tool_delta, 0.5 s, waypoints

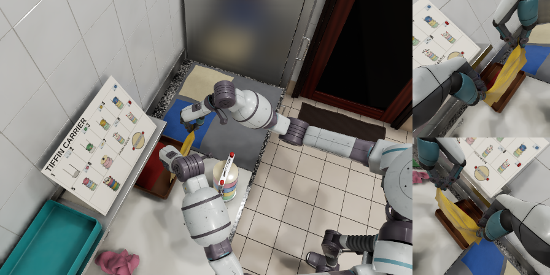R -62 1209 767, -8 100 3, -100 -8 -1, 0, tips 21 47 154, 30 63 155, 6 61 155. L -137 1212 586, -8 100 3, 67 8 -74, 0, tips 21 -48 152, 31 -62 155, 7 -60 153. Base. Camera 1519, 0 86 51, 100 0 0

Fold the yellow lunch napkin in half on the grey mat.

R500501467500500500500t503528490i499482492m500492496 L499498467500500500500t502480493i497515493m500504498 B500500500
